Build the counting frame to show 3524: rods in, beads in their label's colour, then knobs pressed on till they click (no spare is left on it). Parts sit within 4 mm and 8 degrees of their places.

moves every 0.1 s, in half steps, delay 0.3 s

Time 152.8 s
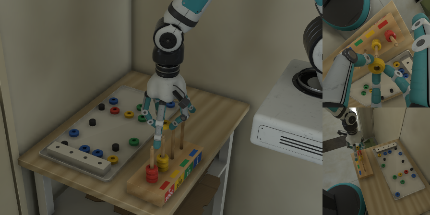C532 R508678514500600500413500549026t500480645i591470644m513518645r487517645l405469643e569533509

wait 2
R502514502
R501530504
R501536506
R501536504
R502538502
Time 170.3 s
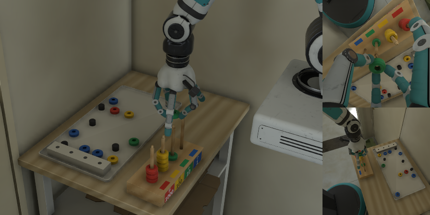C532 R515680527500600500413500549026t500480645i589471645m514518645r488517645l400467640e570533514

R502552502
R504564503
R504576503
R504582501t500511495m488490493r511493495
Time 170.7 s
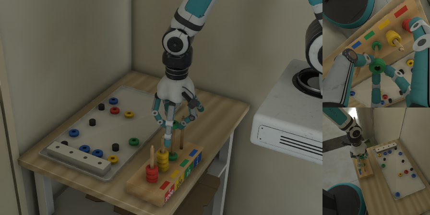C532 R515690528500600500413500549027t500480644i589471645m513518645r487517645l400467640e561538517

R504570501
R504548501
R504522503
hold
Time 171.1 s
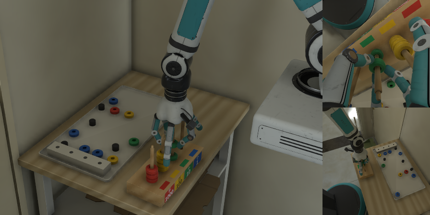C532 R515706528501600500413501549027t500480645i589471645m513519646r487517645l400467640e549545520

R502498500
hold
hold
Rm487490492r512493493
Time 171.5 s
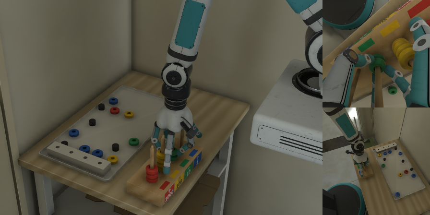C532 R515710528500600500413500549027t500480645i589471645m514519646r488517646l400467640e544550521

Rt500508496m490492494r508494495
Rt500503499m497497499r503498499
R502500500t500499500m500501500r499500500
Rr500501500
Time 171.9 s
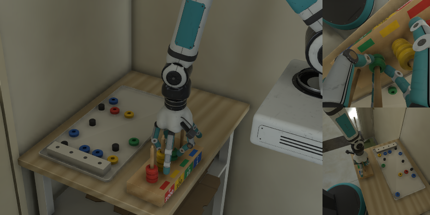C532 R515710528500600500413500549027t500480645i589471645m514519646r488517645l400467640e544550521

R502496502m500501500r500501500
R502472502t500499500r500501500
R502446500t500496500i502499499m502502500r498503500l499500499
R502418502t500491500i509497496m504506500r496506500l495499496
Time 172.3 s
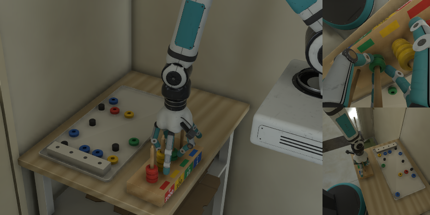C532 R515710528500600500413500549030t500478645i589471645m515520646r486518646l400467640e544550521

R498404510t500489501i513496493m506508500r494508501l492498494
R487406530500498500500i513496492m504506500r495507501l490497492
R476424551i512496491l492497493
R464452573500498500500t500498500i511496491
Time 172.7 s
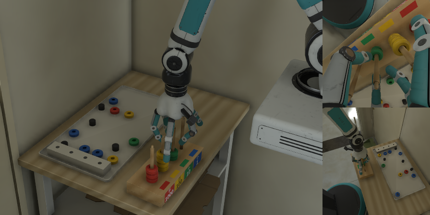C532 R515697528500600500413500549040t500472646i595469642m517524646r484522646l398467638e553543519

R456482588500498500500l496499496
R451508596500496500500t500499500i505498496
R451524598l496499496
R453534594502498500500l498499498
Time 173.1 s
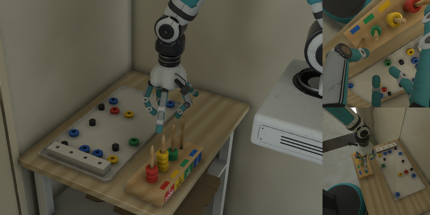C532 R507683543500600500412500548053t500466646i610464631m520528646r480528647l390464632e562538522

R454540590502498500500
R456546588502496500500l496498496
R456552586
R459556585500498502500l497499497
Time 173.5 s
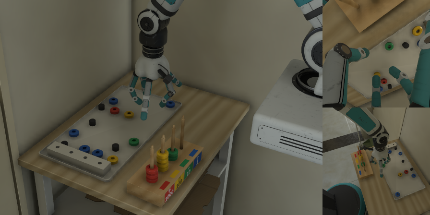C532 R496690563500600499411500546053t500465646i613463629m520528646r480528647l390465632e552548534

R459558583500498502500l499500499
R460560579502498500500
R463558569502496500500
R474550553
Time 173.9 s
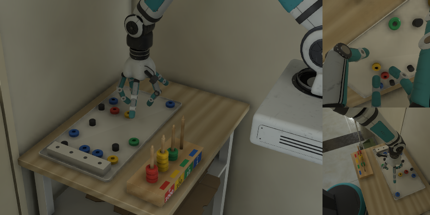C532 R486703582500600499410501544053t500465646i613463629m520528646r480528647l388463630e543563546

R484538536
R493520517l498499498
hold
hold
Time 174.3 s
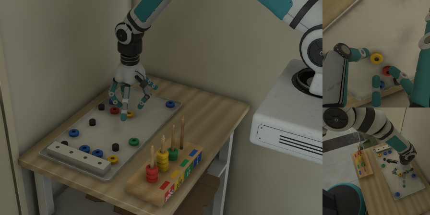C532 R480713593501600499409501542053t500465646i613463629m520528646r480528647l389464631e538575552

hold
hold
hold
R500524500t500503500m498497500r503496499
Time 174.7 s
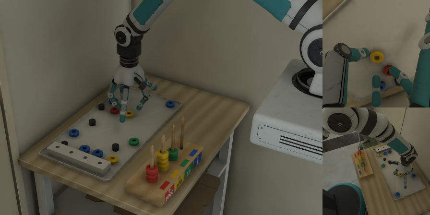C532 R480715595500600500409500542053t500465646i613463629m520528646r480528647l387463629e537578554

R500546500t500506500m496495500r505494499
R502544500t500509500m495492500r506491500
R502526500t500511500m494491500r506492500
R502512500t500502499m499498499r501498499l501500500
Rt500508497i498501502m495494497r504494497l503501502
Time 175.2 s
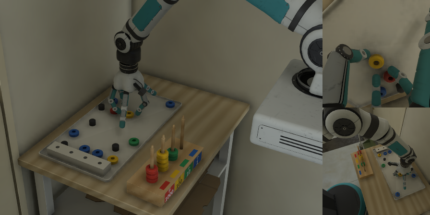C532 R479722595500600500409501542041t500471646i613463629m517524647r484523646l387463629e535584555

Rt500502500i500500499m498498500r501498500l500500499
Rt500501500i500501500m499499500r501499500l497499498
Rt500506497i497501502m497495497r504495497l498500498
R503496496t500513493i494502505m493490494r507491494l502501502
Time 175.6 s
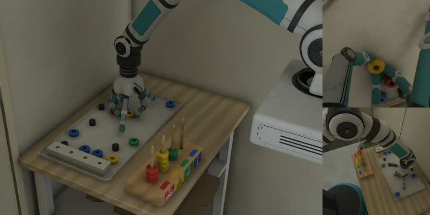C532 R479724595500600500409500542029t500477646i611464630m514519646r487518646l392465633e535585555

R506480487t500513493m493490494r507491494l506502505
R512460474t500513493i494502505r508491494l506502505
R522446449500502500500i494502505l506502505
R528440425i494502504l506502505
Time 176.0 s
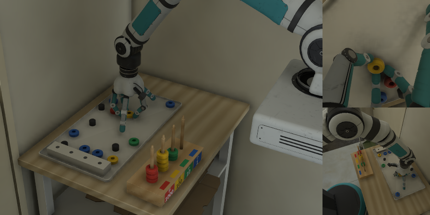C532 R480723594500600500409500542027t500479645i608465633m513518645r487517645l391465633e535585555

R532440412500502500500i494502504l506502504
R534442410500504500500i493502504l503501502
R534444408t500512494i493502504l502501501
R534444408498502500500i493502504l503501502
